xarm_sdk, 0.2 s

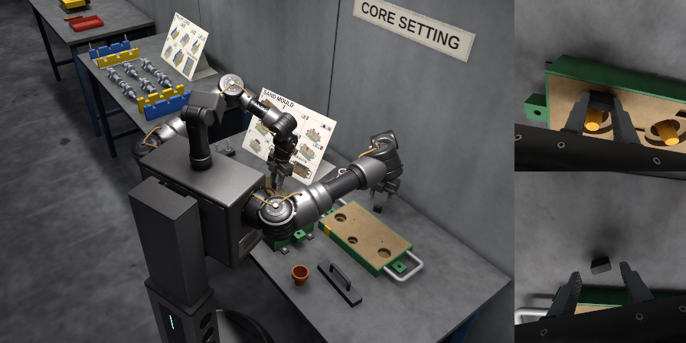R 638 -371 62, 0 0 -100, -1 -100 0, 56. L 448 -1 90, -20 7 -98, -33 -94 0, 31. Base. Camera -667 -737 1269, 62 46 -64, 59 -81 -1
right.set_servo_cartesian([637.8, -370.6, 61.6, 179.9, 0.0, -0.6])
right.set_gripper_position(431)
left.set_servo_cartesian([447.9, -0.9, 90.1, 180.0, 11.9, -19.2])
left.set_gripper_position(240)
base.move(0.0, 0.0, 0.0)

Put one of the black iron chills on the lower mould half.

right.set_servo_cartesian([637.5, -370.6, 62.0, 179.9, 0.0, -0.6])
left.set_servo_cartesian([447.1, -1.4, 84.5, 179.9, 12.0, -19.2])
left.set_gripper_position(136)
base.move(-0.2, 0.0, 0.0)
